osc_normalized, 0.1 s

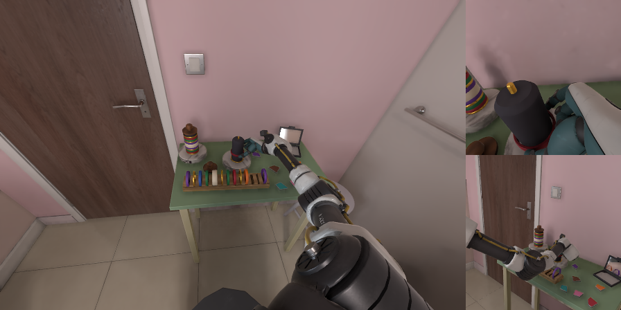R 566 -563 79, 50 61 -62, 78 -63 1, 43, tips 16 8 125, 15 86 125, 6 45 62, -10 43 56, -22 42 51. Head -41 38. Camera 90 -63 650, 55 -52 -66, -66 -75 4

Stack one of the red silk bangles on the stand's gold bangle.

[0.001, 0.000, -0.054, 0.000, 0.000, 0.000, 0.42, 0.000, 0.000, 0.000, 0.000, 0.000, 0.000, 0.000, 0.000, 0.000, 0.000, 0.000, 0.000, 0.000, 0.000, 0.000, 0.000, 0.000]
